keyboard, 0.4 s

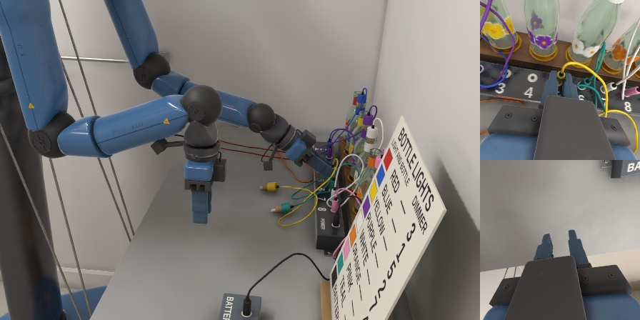R -58 548 907, 0 100 -1, -12 -1 -99, 30. L 247 603 1224, 81 58 -9, -11 0 -99, 12. Base. Camera 675, 1 43 90, 100 -3 0

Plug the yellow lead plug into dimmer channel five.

L> a3 s1 x12
